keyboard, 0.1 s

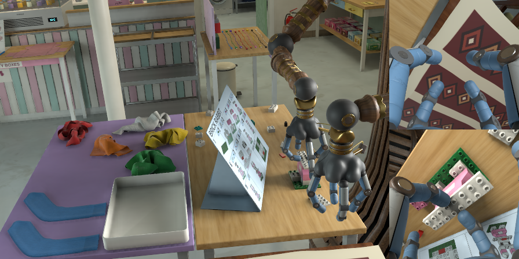R 346 823 1487, 1 100 0, -100 1 -1, 25, tips 0 -22 163, 116 0 177, 0 23 163, -116 0 177. L 344 750 1070, 0 100 0, 100 0 -9, 60, tips 0 40 179, 40 0 179, 0 -40 179, -40 0 179. Base. Camera 909, -3 41 91, 100 8 0

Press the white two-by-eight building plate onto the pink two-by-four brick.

R> d2 s1 e1 x15
